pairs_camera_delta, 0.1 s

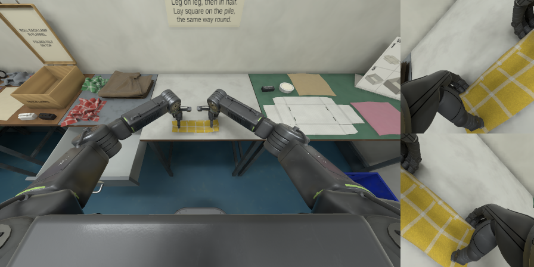R 60 -65 746, 0 78 63, 0 -63 78, 62, tips 12 2 104, 18 76 105, 4 77 106, -11 77 102, -23 78 91. L -114 -62 746, 0 78 62, 1 62 -78, 62, tips 13 -2 105, 17 -77 105, 3 -76 105, -10 -77 102, -23 -78 90. Base. Head 0 56. Camera 1389, 0 -56 -83

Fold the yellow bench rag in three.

R: position x=-1 y=+15 z=-9 rotation rx=+0.7 ry=+0.0 rz=-0.1 grip=+1 thumb thumb_x=+0 thumb_y=-1 thumb_z=+0 index index_x=-1 index_y=+0 index_z=+0 middle middle_x=+0 middle_y=+0 middle_z=-1 ring ring_x=+0 ring_y=-1 ring_z=+0 little little_x=+0 little_y=+0 little_z=+0 | L: position x=+0 y=+14 z=-9 rotation rx=+0.4 ry=+0.0 rz=+0.0 grip=-1 thumb thumb_x=+0 thumb_y=+0 thumb_z=+0 index index_x=+0 index_y=+0 index_z=+0 middle middle_x=+0 middle_y=+0 middle_z=+0 ring ring_x=+0 ring_y=+0 ring_z=+1 little little_x=+0 little_y=+0 little_z=+0 | base forward=+0 left=+0 turn_left=+0.0 | head pan=-0.2 tilt=+0.0
